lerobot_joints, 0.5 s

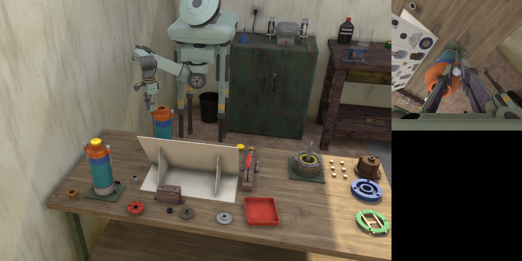R joints 80 113 -71 104 -62 101 80, 632 -160 288, 0 0 -100, -75 -66 0, 17. Torso joints 618. Base. Camera 2137 406 1142, -83 -18 -53, -21 98 0
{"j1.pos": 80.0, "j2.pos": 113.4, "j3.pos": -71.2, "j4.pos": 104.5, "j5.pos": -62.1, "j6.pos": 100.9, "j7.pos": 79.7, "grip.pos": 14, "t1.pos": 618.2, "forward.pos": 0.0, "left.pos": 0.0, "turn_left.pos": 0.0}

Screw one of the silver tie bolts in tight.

{"j1.pos": 80.5, "j2.pos": 113.3, "j3.pos": -70.9, "j4.pos": 104.9, "j5.pos": -62.0, "j6.pos": 100.9, "j7.pos": 138.5, "grip.pos": 6, "t1.pos": 618.1, "forward.pos": 0.1, "left.pos": 0.0, "turn_left.pos": 0.0}
